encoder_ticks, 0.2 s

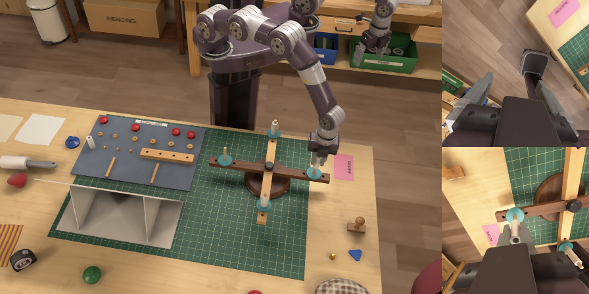R joints -21 65 5 70 0 41 56, 535 -11 168, -1 -1 -100, -58 -82 1, 21. L joints 35 8 19 127 0 26 -35, 285 346 313, 0 0 -100, 0 -100 0, 94. Torso joints 943. Base. Camera 1168 -665 1311, -57 25 -78, 42 91 -1
1814,2785,2100,2843,2046,2518,2685,21,2445,2136,2268,3497,2048,2339,1652,94,943,0,0,2048

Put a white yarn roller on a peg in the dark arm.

1813,2821,2107,2820,2045,2495,2687,0,2445,2136,2268,3498,2048,2338,1651,94,943,0,0,2048
